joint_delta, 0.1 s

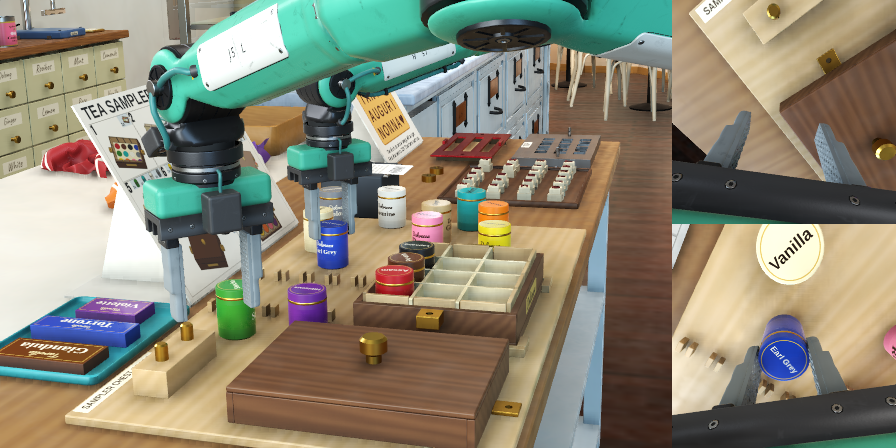R joints 90 26 -102 77 -87 78 -85, 689 -142 66, 0 0 -100, -70 -71 0, 43. L joints 111 49 -123 90 104 -73 -10, 641 349 129, 0 -1 -100, -70 -71 1, 63. Torso joints 556. Base. Camera 231 1196 451, 31 -92 -26, -95 -31 -3

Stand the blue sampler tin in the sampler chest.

R519504509508511521502492 L500500500501500500500500 B500500500
